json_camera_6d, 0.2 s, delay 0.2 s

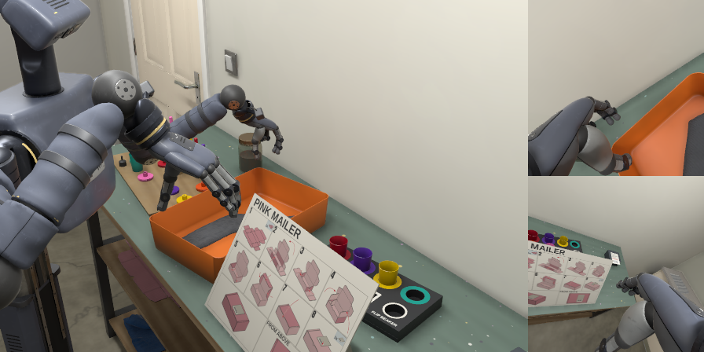R -109 47 952, 2 90 45, 100 -1 -2, 96, tips 15 -12 123, 21 106 124, 4 106 125, -13 107 122, -28 104 102. L 8 -72 1766, 2 90 44, -80 28 -53, 57, tips 15 -10 125, 24 -83 125, 6 -83 125, -10 -41 66, -21 -39 59. Base. Camera 1783, -2 -90 -44
{"right": {"position": [-0.109, 0.047, 0.952], "rotation": [0.013, -0.446, 0.895, 1.000, -0.011, -0.019], "gripper": 0.096, "thumb": [0.015, -0.012, 0.123], "index": [0.021, 0.106, 0.124], "middle": [0.004, 0.106, 0.125], "ring": [-0.013, 0.107, 0.122], "little": [-0.028, 0.104, 0.102]}, "left": {"position": [0.008, -0.072, 1.766], "rotation": [0.601, 0.339, -0.723, -0.799, 0.280, -0.532], "gripper": 0.057, "thumb": [0.015, -0.010, 0.125], "index": [0.024, -0.083, 0.125], "middle": [0.006, -0.083, 0.125], "ring": [-0.010, -0.041, 0.066], "little": [-0.021, -0.039, 0.059]}, "base": [0.000, 0.000, 0.000]}

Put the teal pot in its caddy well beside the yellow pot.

{"right": {"position": [-0.109, 0.047, 0.952], "rotation": [0.015, -0.445, 0.895, 1.000, -0.009, -0.022], "gripper": 0.096, "thumb": [0.015, -0.012, 0.123], "index": [0.021, 0.106, 0.124], "middle": [0.004, 0.106, 0.125], "ring": [-0.013, 0.107, 0.122], "little": [-0.028, 0.104, 0.102]}, "left": {"position": [-0.067, -0.102, 1.831], "rotation": [0.695, 0.308, -0.649, -0.718, 0.325, -0.615], "gripper": 0.058, "thumb": [0.015, -0.010, 0.125], "index": [0.024, -0.083, 0.125], "middle": [0.006, -0.083, 0.125], "ring": [-0.010, -0.041, 0.065], "little": [-0.021, -0.039, 0.059]}, "base": [0.000, 0.000, 0.000]}
